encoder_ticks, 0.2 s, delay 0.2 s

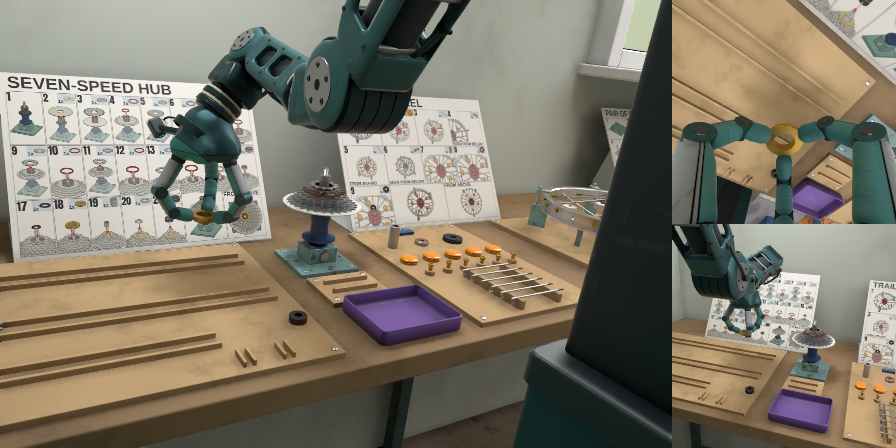R joints 3 29 70 40 -100 92, 538 49 95, 0 0 -100, 4 -100 0, 33, tips 0 -25 135, 22 13 136, -21 12 135. Torso joints 776. Base. Camera -198 317 367, 79 -53 -32, -52 -84 11
2078,2380,2840,2508,912,3097,33,0,-25,135,22,13,136,-21,12,135,776,0,0,2048

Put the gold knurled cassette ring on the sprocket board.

1973,2407,2654,2500,1033,2991,19,0,-19,132,13,7,131,-13,8,131,776,0,0,2048
